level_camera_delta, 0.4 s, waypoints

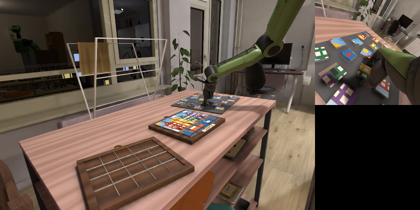R 283 313 1057, -11 99 5, 36 0 93, 38, tips 15 11 124, 15 85 125, 6 44 74, -10 40 66. Base. Camera 335, -1 29 96, 100 5 0

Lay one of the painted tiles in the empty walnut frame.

R498499501501500499486t500511501i500487500m500500500r500501500 B500500500
